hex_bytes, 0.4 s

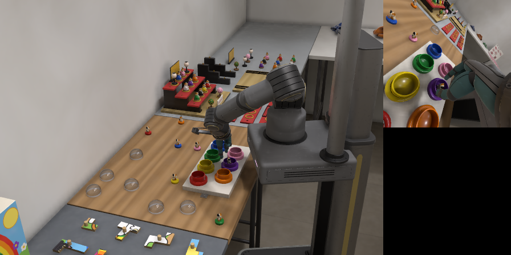R 89 852 1417, 0 100 0, 45 0 89, 18, tips 13 18 104, 13 61 106, 5 36 62. Base. Camera 936, -2 46 89, 100 3 0

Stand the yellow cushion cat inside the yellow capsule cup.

A516007E77FA805498C5A800800800800800800800800800800800800
